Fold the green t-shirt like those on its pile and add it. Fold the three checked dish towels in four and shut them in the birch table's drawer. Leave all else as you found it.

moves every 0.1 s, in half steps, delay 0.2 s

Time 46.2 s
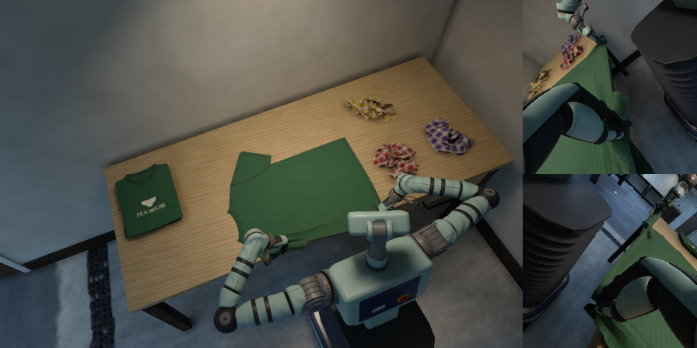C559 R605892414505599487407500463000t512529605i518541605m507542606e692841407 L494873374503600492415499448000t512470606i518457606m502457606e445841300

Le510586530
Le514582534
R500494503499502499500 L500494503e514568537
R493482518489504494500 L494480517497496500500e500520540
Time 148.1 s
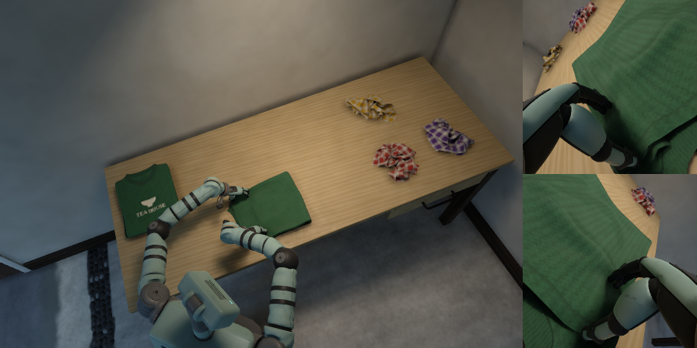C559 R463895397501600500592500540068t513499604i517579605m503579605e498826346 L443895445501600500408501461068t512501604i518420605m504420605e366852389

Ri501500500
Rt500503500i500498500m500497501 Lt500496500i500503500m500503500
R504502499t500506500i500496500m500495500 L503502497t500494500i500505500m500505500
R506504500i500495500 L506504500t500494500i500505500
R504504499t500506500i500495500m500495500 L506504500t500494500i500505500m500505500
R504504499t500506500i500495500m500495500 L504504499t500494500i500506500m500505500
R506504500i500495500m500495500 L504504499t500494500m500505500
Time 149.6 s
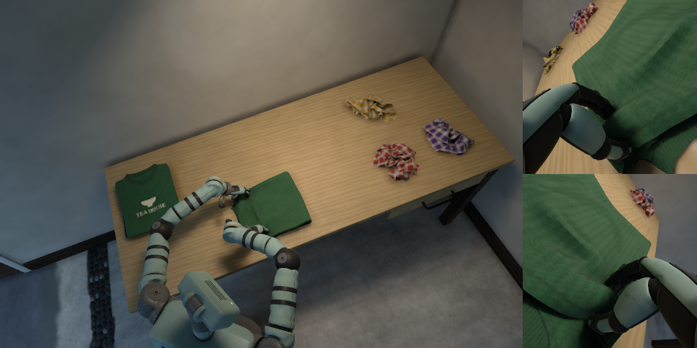C559 R466896398501600500591499540042t513513604i518568605m503567605e499827346 L446896446501600501408501461044t512489604i517433605m503432605e370852389

R503504500t500504500i500495500m500496500 Li500505500m500504500
R504504499t500504500m500496500 L503504500i500505500m500504501
R506504500t500504500i500495500m500496501 L504504501t500495500
R506504500t500505500m500496501 L506504500i500505500m500504501
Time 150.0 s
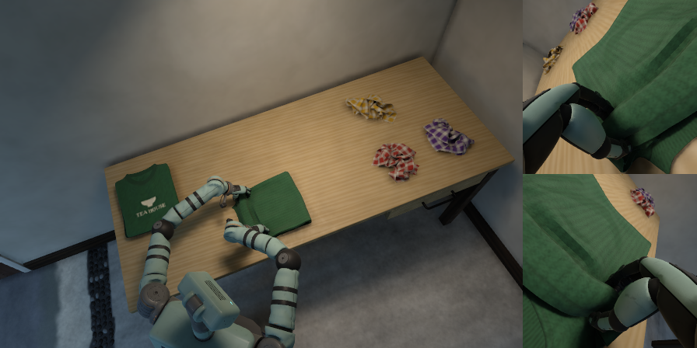C559 R467896399501600500592499540036t513515605i518564605m503563605e500827345 L447896447501600501408501461038t512487604i517437605m503436605e371852389

R506504500i500496500m500496500 L506504500t500495500i500505500m500505500
Rt500505500i500495500m500495500 L506504500t500495500i500505500m500505500
R506504500t500506499 L504504501t500494500i501505500m500505500
R506504500i500495500m500496500 L504504501i501505500m500505500
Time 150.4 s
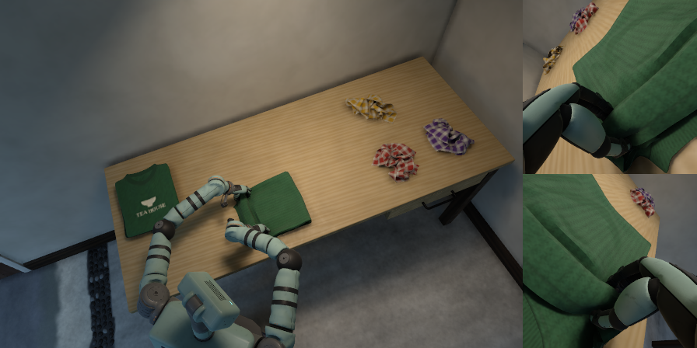C559 R468896399501600500592499540029t513518605i518560605m503559605e501827345 L448896447501600501408501461032t513485605i517441605m503441605e373852389

R506504500t500506499i500495500m500496500 Lt500499500i500506500
Ri500495500m500496500 L501504499i500506500m500505500
Ri500495500m500496500 Li500507499
Rt500505500i500494500m500496500 Li500507499m500505500
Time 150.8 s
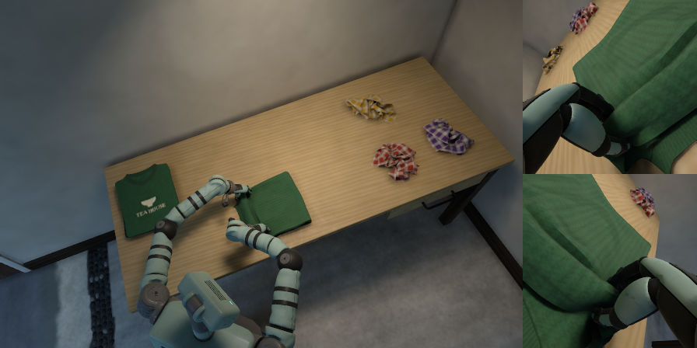C559 R469896400501600500592499540022t513521604i518556605m503555605e502827345 L449895447501600501408501461028t513486605i518446606m503445605e374852390

Ri500494500m500496500 Li500507499m500505500
Rt499500500i500499499m500495500 Li500506499m500505500
Ri500499499m500495500 L499506499i500507499m500505500
Rt500503499i500497499m500499500 Li500507500m500503500
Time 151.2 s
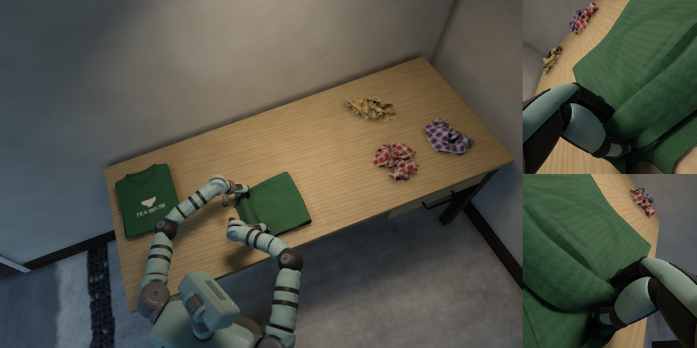C559 R469895400501600501592499540019t513521605i518554606m503552605e502827345 L449895447501600501408501461025t512488605i518451606m503449605e374851390

Rt501516496i500489497m500496498 Lt501488498i499505498m501502499
Rt502527491i499482494m501493496 Lt502475494i499512494m501507497
Rt503532486i499478490m501490495 Lt503465489i498519490m501510495
Rt503528488i499482492 Lt503466488i498519490m500510495
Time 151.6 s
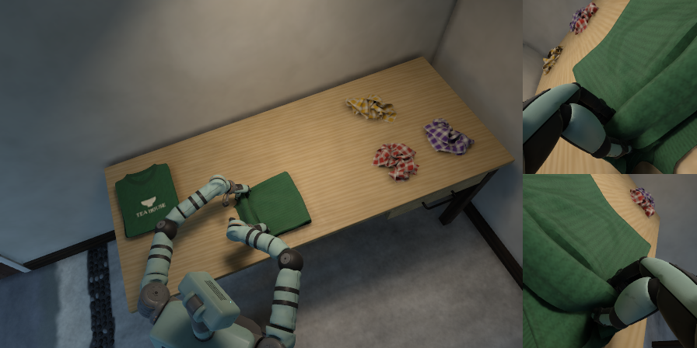C559 R469895400501600500592499540013t513524604i518550605m503550605e502827345 L449895448501600501408501461020t513486605i518454606m503451605e374852390

Rm500493497
Ri501482492 Lt503470488i498519491m500508497
Rt503527488i501481492m500493498 Lt503470488m501508497
Rt504527487m500492497 Lt503469487i498521490m501509497
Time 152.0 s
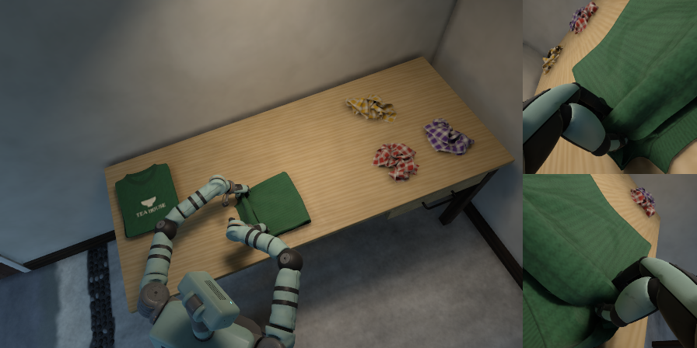C559 R469896400500600500591499540007t513528604i515548604m504547603e502827345 L449896448501600500408501461010t513478604i518456605m503455603e374852390

Rt504528487i500480491 Lt503468487m501510496
Rt503529487m501491497 Li498522489
Lt503467487
Rt503530486 Lt503466486m498509496
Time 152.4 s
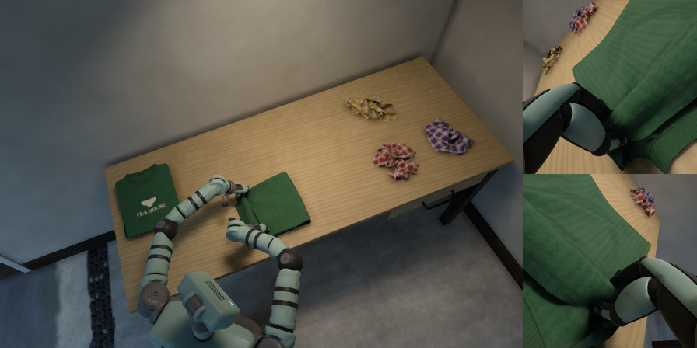C559 R469896400500600500592499540007t514527604i518547605m503547604e502827345 L449895447501600500408501461009t513479604i517458605m506457604e374852390

Ri498480491m500491496 Li497521489
R500500500 L500500497
R500492500i498479490 L500494497t504465486m498509496
R500486497m500491496 L501486499i497522488m498510495
